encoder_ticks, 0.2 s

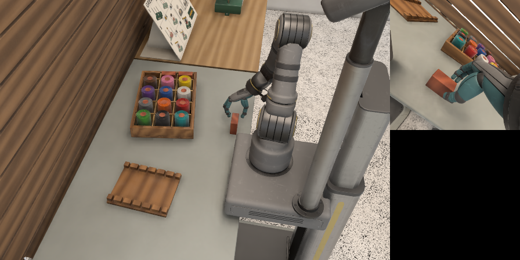R joints 95 16 11 137 52 46 -126, 192 -230 858, 0 16 -99, 100 1 0, 37, tips 12 15 104, 18 64 106, 3 64 105. Torso joints 540. Base. Camera 135 865 1878, 13 -69 -71, -98 -19 0
3134,2231,2177,3611,2644,2566,617,37,12,15,104,18,64,106,3,64,105,540,0,0,2048

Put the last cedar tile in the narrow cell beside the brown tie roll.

3134,2230,2177,3611,2644,2566,617,27,12,20,104,18,58,106,3,59,105,540,0,0,2048
